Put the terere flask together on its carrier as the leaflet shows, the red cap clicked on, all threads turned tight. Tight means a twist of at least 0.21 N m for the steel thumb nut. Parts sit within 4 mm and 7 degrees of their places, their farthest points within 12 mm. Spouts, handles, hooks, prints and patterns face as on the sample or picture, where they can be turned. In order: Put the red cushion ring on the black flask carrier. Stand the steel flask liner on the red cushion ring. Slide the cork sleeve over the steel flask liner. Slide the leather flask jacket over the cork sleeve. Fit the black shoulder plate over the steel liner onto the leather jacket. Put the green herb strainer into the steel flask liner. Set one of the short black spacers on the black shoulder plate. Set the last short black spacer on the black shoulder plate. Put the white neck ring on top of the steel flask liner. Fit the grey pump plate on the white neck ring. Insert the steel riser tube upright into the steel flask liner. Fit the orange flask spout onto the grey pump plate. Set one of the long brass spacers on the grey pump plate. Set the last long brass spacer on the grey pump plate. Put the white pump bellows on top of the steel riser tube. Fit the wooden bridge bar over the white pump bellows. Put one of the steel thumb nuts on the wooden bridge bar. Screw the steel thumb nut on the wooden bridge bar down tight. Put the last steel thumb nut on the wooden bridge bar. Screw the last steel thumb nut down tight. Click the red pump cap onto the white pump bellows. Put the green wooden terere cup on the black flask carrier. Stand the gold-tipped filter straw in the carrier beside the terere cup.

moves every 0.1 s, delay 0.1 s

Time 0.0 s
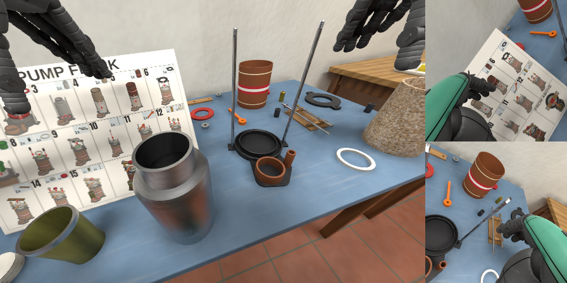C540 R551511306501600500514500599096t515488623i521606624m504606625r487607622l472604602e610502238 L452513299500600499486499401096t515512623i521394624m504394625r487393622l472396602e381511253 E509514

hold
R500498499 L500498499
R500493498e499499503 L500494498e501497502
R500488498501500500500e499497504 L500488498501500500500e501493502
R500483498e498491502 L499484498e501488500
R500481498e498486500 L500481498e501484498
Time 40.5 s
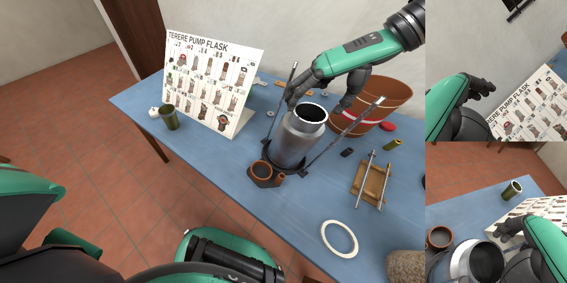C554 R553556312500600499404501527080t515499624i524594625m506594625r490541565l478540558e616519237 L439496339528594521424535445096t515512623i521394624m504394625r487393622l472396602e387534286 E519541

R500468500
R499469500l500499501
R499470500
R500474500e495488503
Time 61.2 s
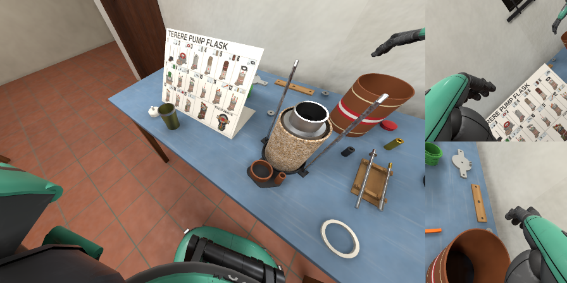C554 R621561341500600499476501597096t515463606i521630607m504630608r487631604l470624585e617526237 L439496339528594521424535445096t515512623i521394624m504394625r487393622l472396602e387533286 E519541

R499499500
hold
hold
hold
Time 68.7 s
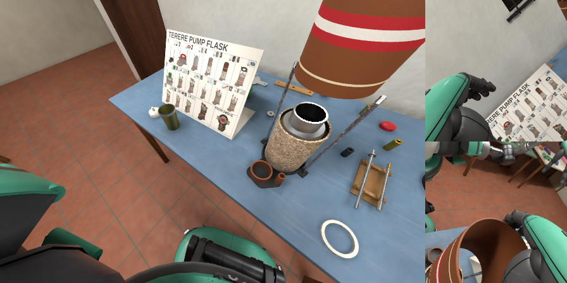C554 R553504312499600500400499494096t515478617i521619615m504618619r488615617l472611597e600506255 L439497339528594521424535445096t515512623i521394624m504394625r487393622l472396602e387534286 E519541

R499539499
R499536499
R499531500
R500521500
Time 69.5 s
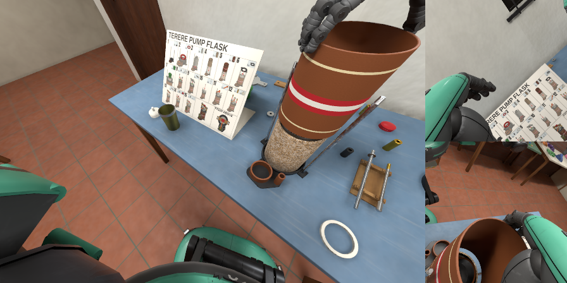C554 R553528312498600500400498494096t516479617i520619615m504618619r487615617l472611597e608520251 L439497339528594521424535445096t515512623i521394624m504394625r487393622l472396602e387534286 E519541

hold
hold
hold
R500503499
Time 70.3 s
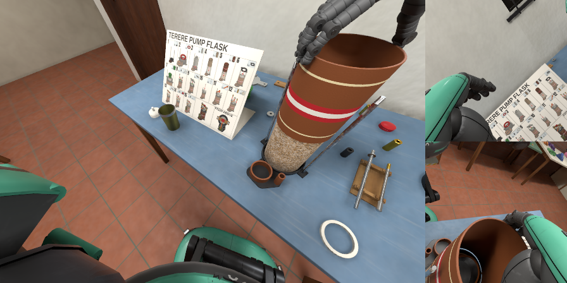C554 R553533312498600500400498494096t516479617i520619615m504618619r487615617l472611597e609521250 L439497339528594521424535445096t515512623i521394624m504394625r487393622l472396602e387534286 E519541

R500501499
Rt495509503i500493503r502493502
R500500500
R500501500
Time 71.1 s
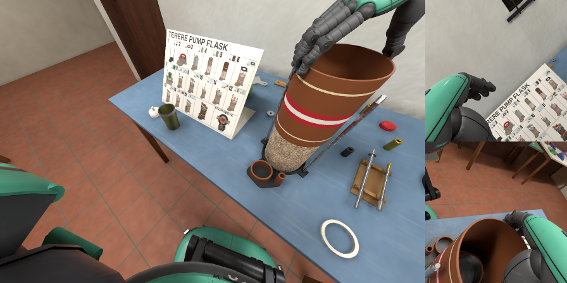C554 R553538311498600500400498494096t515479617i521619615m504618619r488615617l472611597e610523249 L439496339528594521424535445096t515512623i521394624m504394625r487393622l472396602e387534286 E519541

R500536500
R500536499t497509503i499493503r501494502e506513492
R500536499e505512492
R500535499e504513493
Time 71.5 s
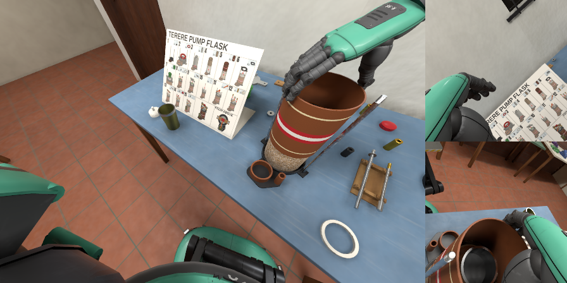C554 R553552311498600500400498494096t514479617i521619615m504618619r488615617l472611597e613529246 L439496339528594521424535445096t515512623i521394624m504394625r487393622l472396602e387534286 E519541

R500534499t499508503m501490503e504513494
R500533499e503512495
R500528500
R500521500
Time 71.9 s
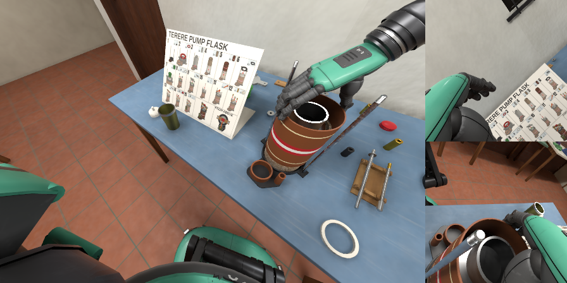C554 R553565311498600500400498494096t515478617i521619615m504618619r487615617l472611597e614534244 L439496339528594521424535445096t515512623i521394624m504394625r487393622l472396602e387534286 E519541

R500513499
hold
hold
hold
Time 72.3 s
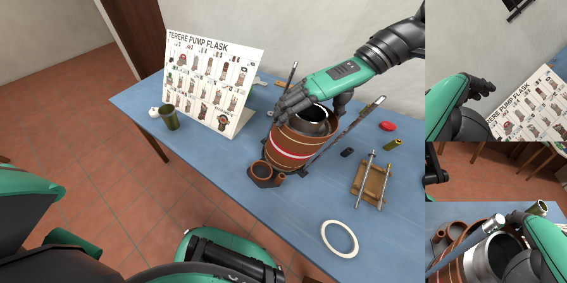C554 R553569311498600500400498494096t515478617i521619615m504618619r488615617l472611597e614536243 L439497339528594521424535445096t515512623i521394624m504394625r487393622l472396602e387534286 E519541

R500504499
R500507499
R500509499499500500500
R500510499
R500511499
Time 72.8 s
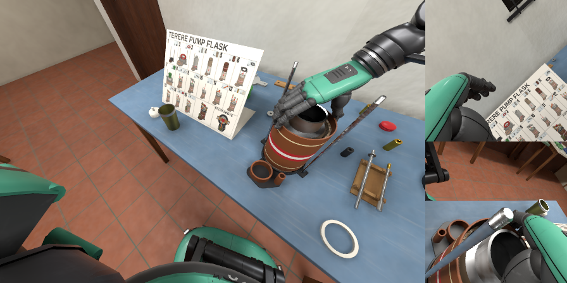C554 R553571311498600500400498494096t515478617i521619615m504618619r488615617l472611597e614537243 L439497339528594521424535445096t515512623i521394624m504394625r487393622l472396602e387534286 E519541

R500510499
Rt500508503i498493503m500491502r501493503
R500504499
hold
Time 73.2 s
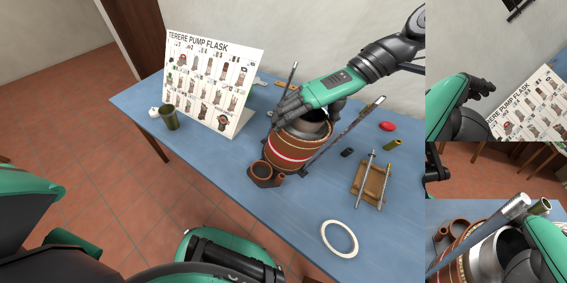C554 R553574311498600499400498494096t515478617i521619615m504618619r487615617l472611597e614538243 L439497339528594521424535445096t515512623i521394624m504394625r487393622l472396602e387534286 E519541

hold
R500501500r502492503
R500499500
R500499499
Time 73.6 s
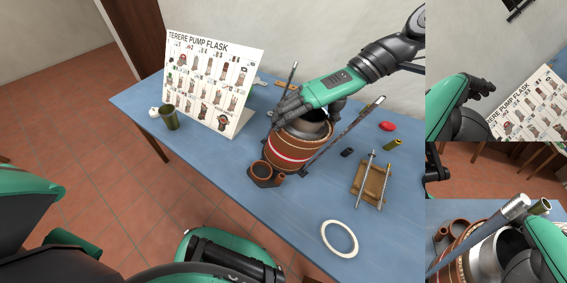C554 R553573311498600499400498494096t517478617i520619615m504618619r487614618l472611597e614538243 L439497339528594521424535445096t515512623i521394624m504394625r487393622l472396602e387534286 E519541

R500499499t497509503
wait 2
Rt497504502i500497501m500495501r501497501
Rt501500500i500500501m500499500r500499500
Rt500499499i500501499m500501499r500501499l500501499
Rt501499499i500501499m500501499r500501499l500502498
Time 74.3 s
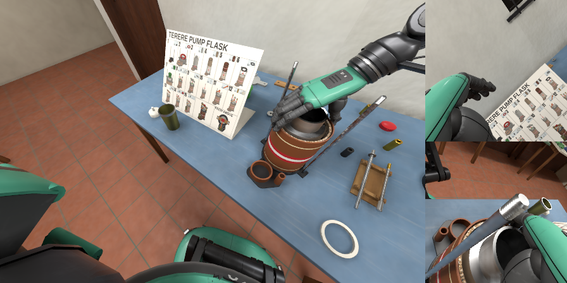C554 R553573311498600499400498494096t517477617i521620615m504619618r487615617l472611597e614538243 L439496339528594521424535445096t515512623i521394624m504394625r487393622l472396602e387534286 E519541

Rt500498498i500502498m500502498r500502499l500503498
Rt499497498i500502498m500502498r500502498l500503498
Rt498492494i500507494m500507493r501510492l499508493
R500500500t498491493i500506495m500506495r501508493l499508492
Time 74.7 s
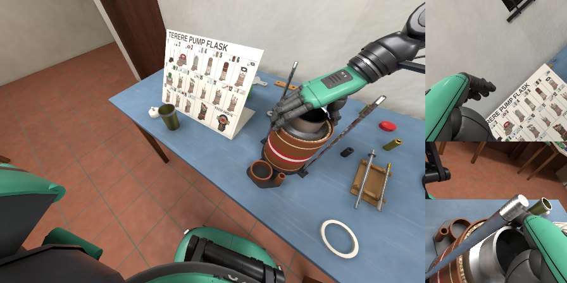C554 R553573311498600499400498494096t517474615i521623612m504622616r487618615l472614594e614538243 L439496339528594521424535445096t515512623i521394624m504394625r487393622l472396602e387534286 E519541

Ri500503498m500504497r501507495l499506494
Rt500499499i500499501
R500496500t500501501i500498502
R500487500i500498502
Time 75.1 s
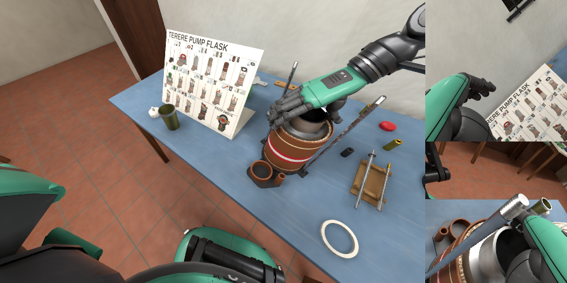C554 R553573311498600499400498494096t515467609i521627609m503627612r488626609l470622587e614538243 L439497339528594521424535445096t515512623i521394624m504394625r487393622l472396602e387534286 E519541

R500479499
R500473499
R499471500m501499500e499486503
R499470500
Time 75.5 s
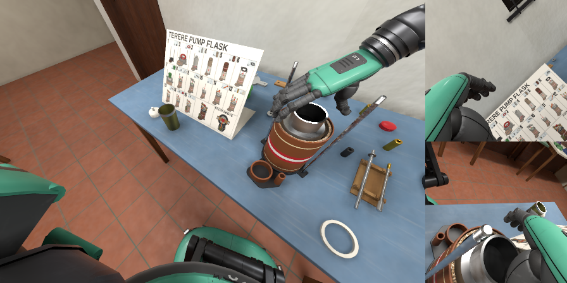C554 R553564311498600499400498494096t515467610i521625611m504627612r488627609l470622587e614535244 L439496339528594521424535445096t515512623i521394624m504394625r487393622l472396602e387534286 E519541

R500472500
R500475499
R500483499
hold
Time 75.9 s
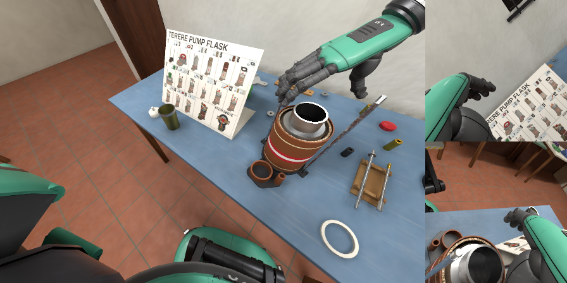C554 R553553311498600499400498494096t515467610i521625611m504626612r488627609l470622587e613530245 L439496339528594521424535445096t515512623i521394624m504394625r487393622l472396602e387534286 E519541

R500498500
hold
R500500500
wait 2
R500501500
hold
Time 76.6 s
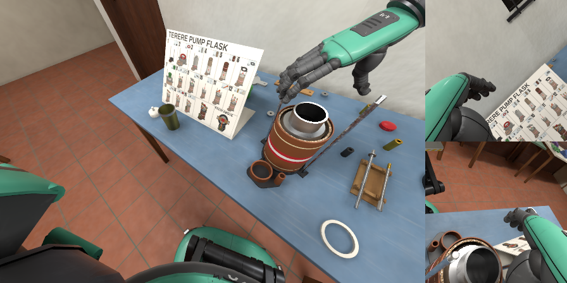C554 R553552311498600499400498494096t515467610i521625611m504626612r488627609l470622587e613530246 L439496339528594521424535445096t515512623i521394624m504394625r487393622l472396602e387534286 E519541

hold
hold
R509494497500502500500t500496496i500505496m500505496r500504496l499503496
R519488494500505500500
R533481489500509500500t500497497
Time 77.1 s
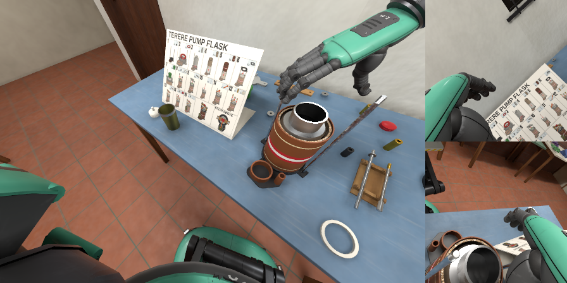C554 R554552310498600499400498495096t515466609i521626610m504627611r488628608l470623586e613530245 L439496339528594521424535445096t515512623i521394624m504394625r487393622l472396602e387534286 E519541

R544477485500512500500e515491470
R553478482500513500500e516490463
R556482481500514500500l500500501
R558488481500514499500
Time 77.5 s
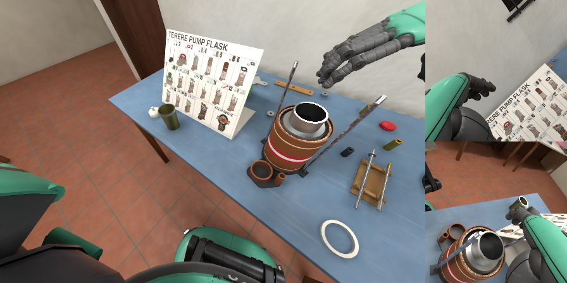C554 R571543305498600499401498511096t515464606i521630607m504631608r488631605l469625583e619527233 L439496339528594521424535445096t515512623i521394624m504394625r487393622l472396602e387534286 E519541

R558493481499514499500l500501500
R559497481499514499500
R559499481500514499500
R559500480500513499500
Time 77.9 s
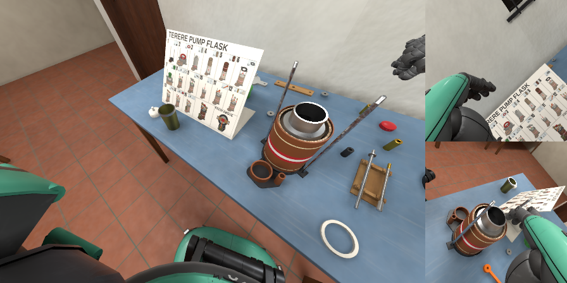C554 R596540297498600500405499531096t515464606i521630607m504631608r488631605l469625584e623527218 L439496339528594521424535445096t515512623i521394624m504394625r487393622l472396602e387534286 E519541

R559500480500513500500l500501499
R559502480500514499500e501499479
R557506481499514499500e500498481
R553518482499515499500
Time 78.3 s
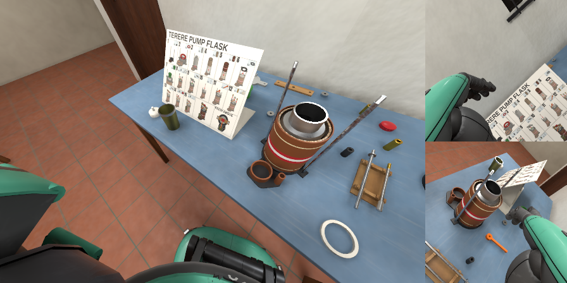C554 R621540288499600500413499550096t515464606i521630607m504631608r488631605l469625584e624528208 L439497339528594521424535445096t515512623i521394624m504394625r487393622l472396602e387534286 E519541

R548530484500516499500
R539543487500515499500
R530551489500514499500
R524556491499514499500
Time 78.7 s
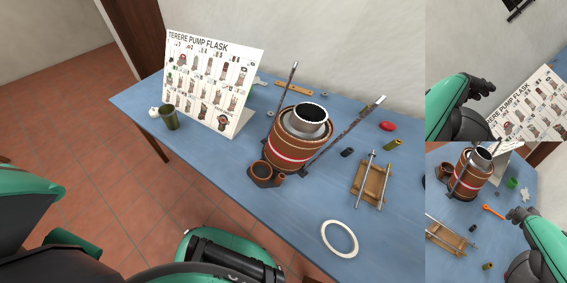C554 R641552281499600500426499568096t515464606i521630607m504631608r488631605l469625583e623529199 L439496339528594521424535445096t515512623i521394624m504394625r487393622l472396602e387534286 E519541

R522557492500514499500
R521557492500513499500
R521557492500513500500
R520556493500513500500
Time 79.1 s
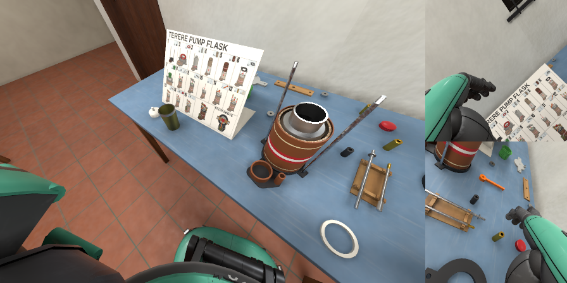C554 R651576278499600499441500581096t515464606i521630607m504631608r488631605l469625583e622531191 L439496339528594521424535445096t515512623i521394624m504394625r487393622l472396602e387534286 E519541

R517553494500511499500
R510542496500507499500
R504529498
R501514499
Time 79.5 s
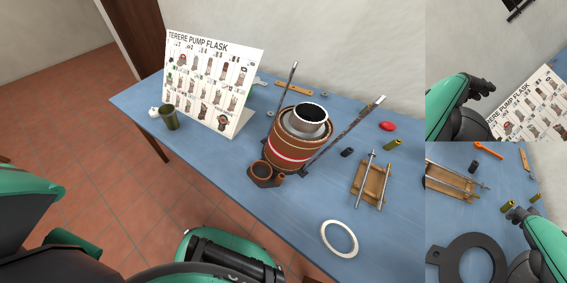C554 R657598275499600499454501589096t515464606i521630607m504631608r488631605l469625583e622533191 L439496339528594521424535445096t515512623i521394624m504394625r487393622l472396602e387534286 E519541

hold
hold
hold
hold
hold
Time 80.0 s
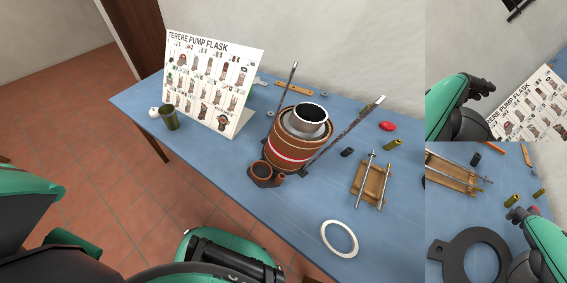C554 R658602275500600499455501589096t515464606i521630607m504631608r488631605l469625583e622534192 L439496339528594521424535445096t515512623i521394624m504394625r487393622l472396602e387534286 E519541

R500499501
hold
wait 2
R499508499
R498517499501501500500
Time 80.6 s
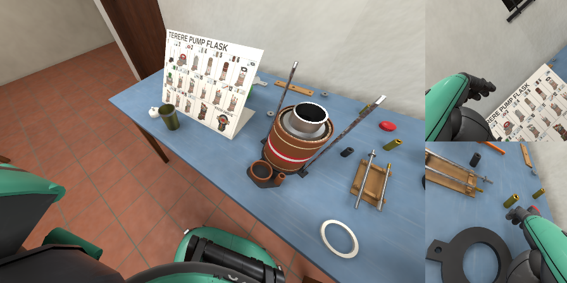C554 R658601275500600499455501589096t515464606i521630607m504631608r488631605l469625583e622534192 L439497339528594521424535445096t515512623i521394624m504394625r487393622l472396602e387534286 E519541

R499521499
R499519500
R500517500
R500514499
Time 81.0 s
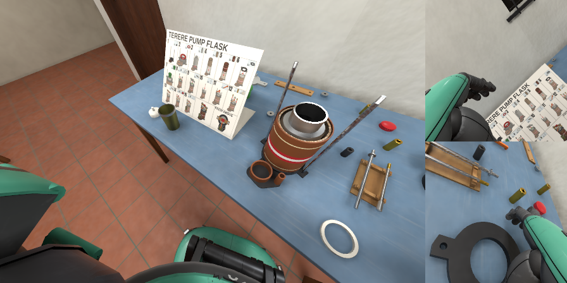C554 R657609275499600500456500590096t515464606i521630607m504631608r488631605l469625583e622535193 L439496339528594521424535445096t515512623i521394624m504394625r487393622l472396602e387534286 E519541

R500508499
hold
hold
Rt500503503i500497503m500497503r500497502l501497503
Rt500508508i500491508m500491508r500492507l501496505
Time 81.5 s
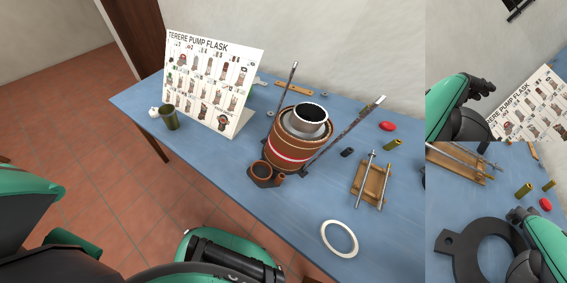C554 R657613275499600500456500590096t515464606i521630607m504631608r488631605l469625583e623536194 L439496339528594521424535445096t515512623i521394624m504394625r487393622l472396602e387534286 E519541

Ri500499500m500499500r500495505l501496505
Rt500505503i500497501m500498500r500495505l501496505
Rt500501500i500495504m500495504l501498502
Rt500501500i500497503m500496504r500496503l501497503
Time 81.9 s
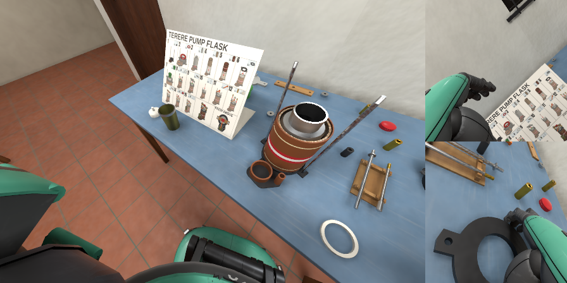C554 R657613275499600500456500590096t515471613i521626610m504627611r488624611l471620589e623536194 L439496339528594521424535445096t515512623i521394624m504394625r487393622l472396602e387534286 E519541

R500500500t500501501m500496504
Rt500502501i501502498m500497502
Rt500502501l500499501
Ri500497502m500498500
